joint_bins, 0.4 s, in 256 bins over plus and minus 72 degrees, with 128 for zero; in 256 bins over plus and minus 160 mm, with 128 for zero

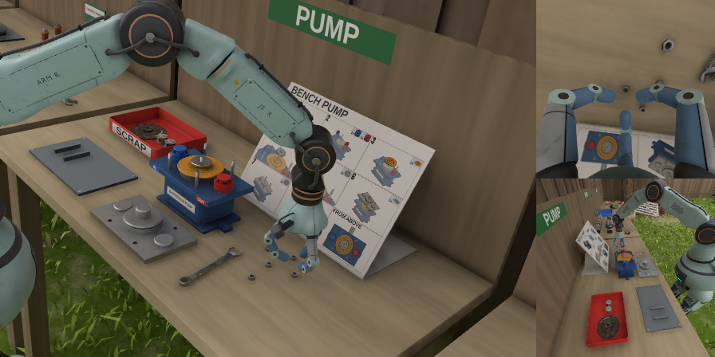R joints 39 48 75 6 51 -113, 460 -392 36, 1 -1 -100, 34 94 0, 32, tips 0 -23 133, 21 12 133, -21 12 133. Torso joints 287. Base. Camera -324 -1022 758, 64 60 -48, 73 -68 12

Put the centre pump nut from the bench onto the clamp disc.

128 131 128 128 125 127 47 128 129 128 127 128 128 129 128 128 128 128 128 128
